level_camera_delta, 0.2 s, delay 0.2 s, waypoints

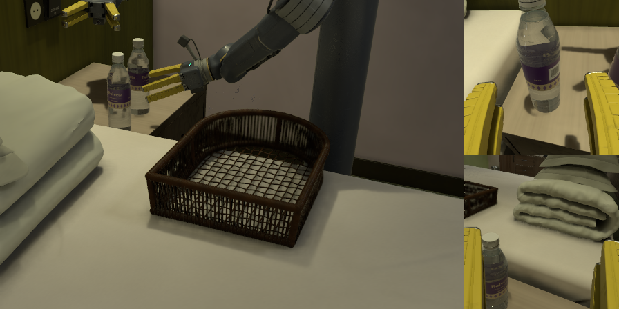R -364 487 1698, -1 7 -100, -100 -2 1, 110. L -193 630 1597, -94 35 5, 5 0 100, 87. Camera 686, 2 46 89, 100 -5 0

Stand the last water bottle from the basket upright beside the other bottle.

R500500500 L538480498500500501499
